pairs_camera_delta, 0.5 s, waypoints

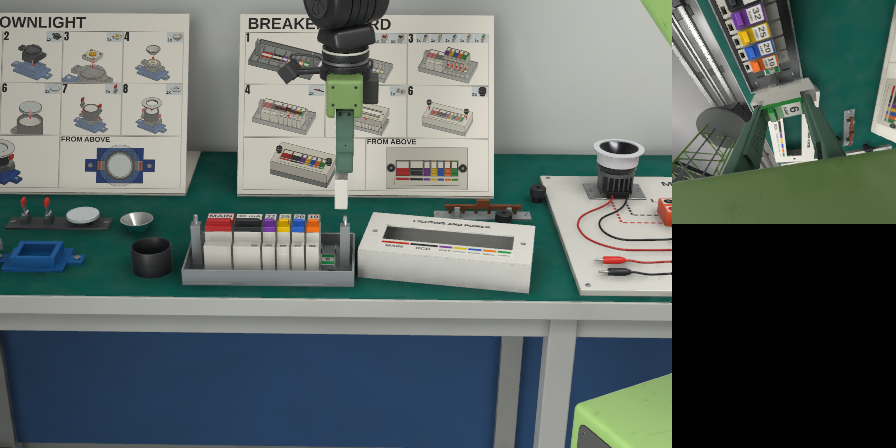R 13 -85 1569, 0 90 44, 3 -44 90, 44. Base. Camera 744, 0 -90 -43

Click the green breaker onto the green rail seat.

position x=-20 y=+54 z=+3 rotation rx=-0.3 ry=-0.2 rz=-0.5 grip=-11 | base forward=+0 left=+0 turn_left=+0.0
